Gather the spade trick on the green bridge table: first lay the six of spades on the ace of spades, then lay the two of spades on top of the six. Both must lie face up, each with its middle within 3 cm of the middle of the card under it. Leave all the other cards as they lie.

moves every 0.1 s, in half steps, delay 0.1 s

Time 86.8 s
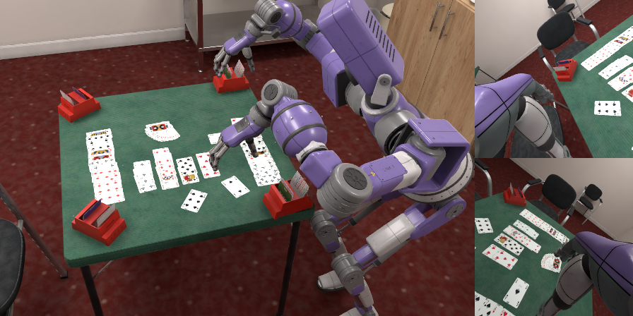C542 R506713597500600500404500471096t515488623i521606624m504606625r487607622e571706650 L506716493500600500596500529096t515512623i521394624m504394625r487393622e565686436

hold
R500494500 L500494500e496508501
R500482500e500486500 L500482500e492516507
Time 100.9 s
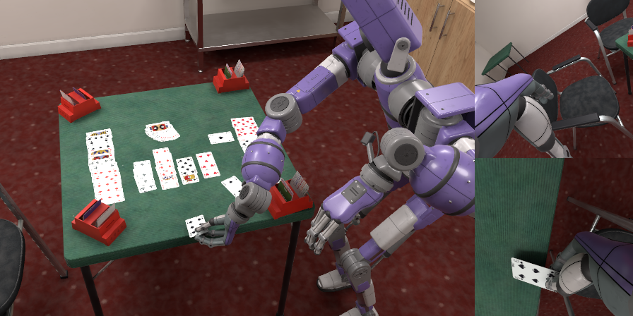C542 R483774477406532509530593481000t515541624i521552625m504553625r488547622e541711540 L557690412500600500588500548096t515512623i521394624m504394625r487393622e645675408

R495476512
hold
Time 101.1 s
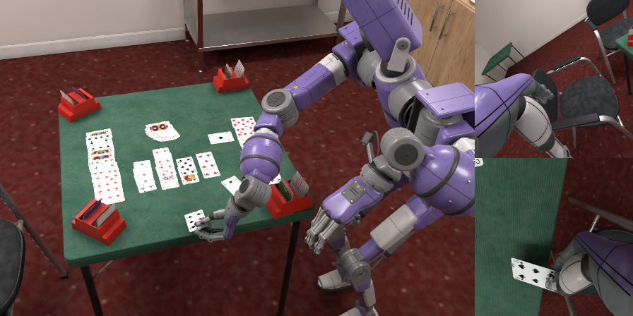C542 R482769479406533509530593481000t515541624i521551625m504553625r488547622e538710543 L557690412500600500588500548096t515512623i521394624m504394625r487393622e645675408

R500500500
hold
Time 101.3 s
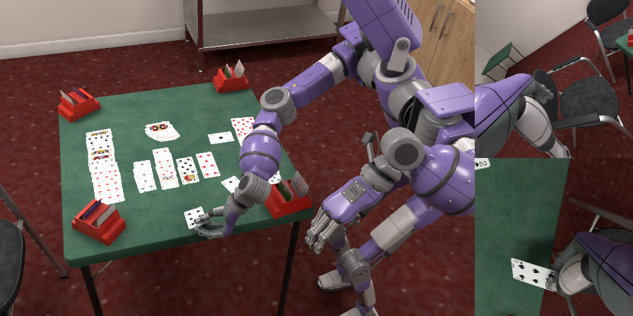C542 R482768479406533509531593481000t515541624i521551625m504553625r488547622e538709544 L557690412500600500588500548096t515512623i521394624m504394625r487393622e645675408

R501498504
R504494528496506501500
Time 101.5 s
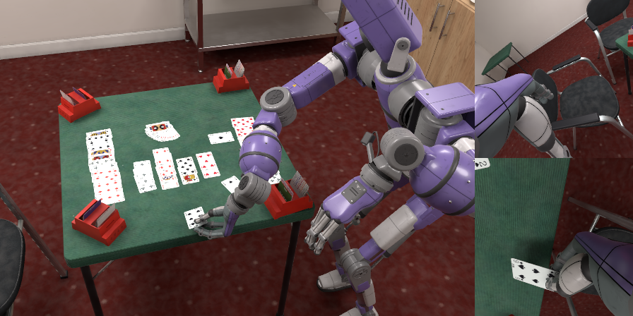C542 R482768479406533509530593481000t515541624i521551625m504553625r488547622e538709544 L557690412500600500588500548096t515512623i521394624m504394625r487393622e645675408

R506490561494512500500
R510490597492516500500
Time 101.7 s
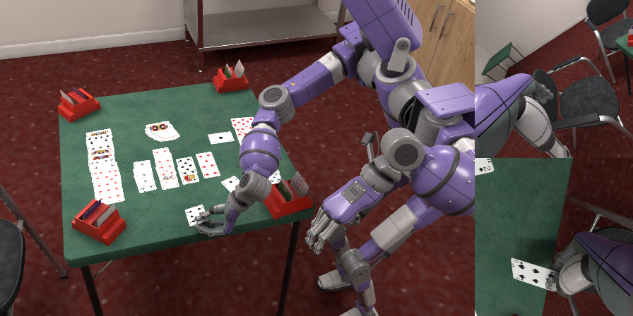C542 R483767483406532511530593479000t515541624i521551625m504553625r488547622e537709546 L557690412500600500588500548096t515512623i521394624m504394625r487393622e645675408

R512490617492516500500e465500621
R514490629492516502500
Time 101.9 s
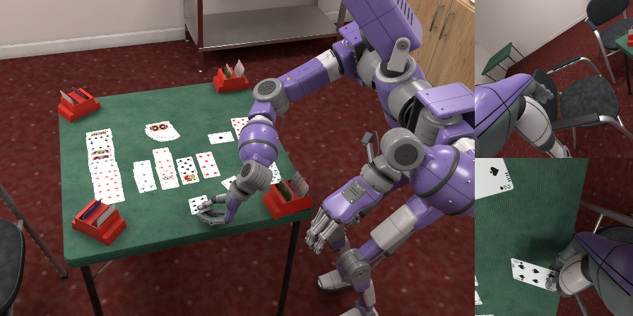C542 R484766494407533515528593475000t515541624i521551625m504553625r488547622e533710556 L557690412500600500588500548096t515512623i521394624m504394625r487393622e645675408

R515490631492514502500
R515494633492514502500
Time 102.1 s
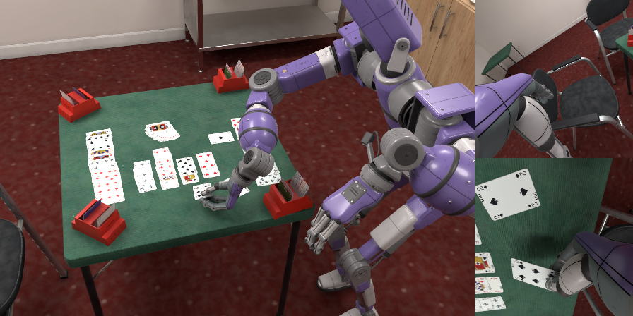C542 R486765507407532519526592470000t515541624i521551625m504553625r488547622e530710570 L557690412500600500588500548096t515512623i521394624m504394625r487393622e645675408

R514496636492514500500
R513496634494514500500
